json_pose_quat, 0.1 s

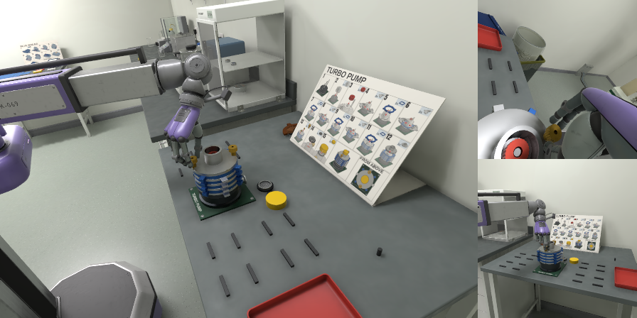R 543 -376 155, 0 1 -100, -90 -44 -1, 26, tips 14 26 121, 24 68 123, 7 67 122, -8 30 75, -17 31 65. Base. Camera 359 -954 516, 41 73 -54, 83 -55 -11
{"arm": {"position": [0.543, -0.376, 0.155], "rotation": [0.004, -0.848, 0.529, 0.000], "gripper": 0.026, "thumb": [0.014, 0.026, 0.121], "index": [0.024, 0.068, 0.123], "middle": [0.007, 0.067, 0.122], "ring": [-0.008, 0.030, 0.075], "little": [-0.017, 0.031, 0.065]}, "base": [0.000, 0.000, 0.000]}

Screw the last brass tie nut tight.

{"arm": {"position": [0.543, -0.376, 0.154], "rotation": [0.004, -0.893, 0.449, 0.001], "gripper": 0.030, "thumb": [0.015, 0.024, 0.121], "index": [0.024, 0.070, 0.123], "middle": [0.007, 0.069, 0.123], "ring": [-0.008, 0.031, 0.077], "little": [-0.017, 0.031, 0.068]}}
